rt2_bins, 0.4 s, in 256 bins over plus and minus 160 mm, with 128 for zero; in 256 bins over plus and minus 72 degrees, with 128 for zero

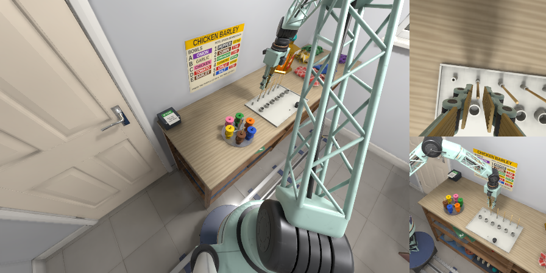R 889 -280 149, 0 0 -100, 57 -82 0, 22. Base. Camera 52 205 736, 58 -4 -81, -7 -100 0

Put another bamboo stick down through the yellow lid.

0 128 128 128 128 128 128 255 128 128 128
